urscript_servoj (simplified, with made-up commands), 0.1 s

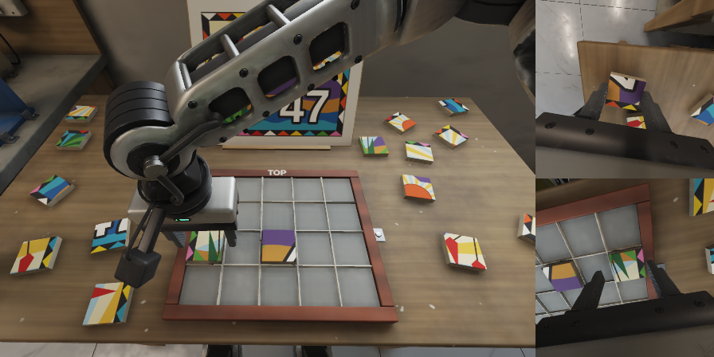R joints 108 -6 -106 108 -77 68 109, 262 88 48, 1 -1 -100, 0 100 -1, 66. L joints 113 119 -112 130 -99 96 -87, 219 446 36, 0 0 -100, 98 -18 0, 51. Torso joints 381. Base. Head -1 53. Camera 114 -1 386, 61 -1 -80, -2 -100 0
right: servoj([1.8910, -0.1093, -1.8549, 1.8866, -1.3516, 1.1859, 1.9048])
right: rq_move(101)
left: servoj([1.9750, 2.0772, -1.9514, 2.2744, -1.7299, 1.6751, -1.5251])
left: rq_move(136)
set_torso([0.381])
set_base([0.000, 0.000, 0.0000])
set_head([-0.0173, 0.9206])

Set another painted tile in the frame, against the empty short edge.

right: servoj([1.8997, -0.0100, -1.8463, 1.9366, -1.3416, 1.2078, 1.7591])
left: servoj([2.0180, 1.9941, -1.9443, 2.3124, -1.6751, 1.7164, -1.3977])
left: rq_move(148)
set_torso([0.384])
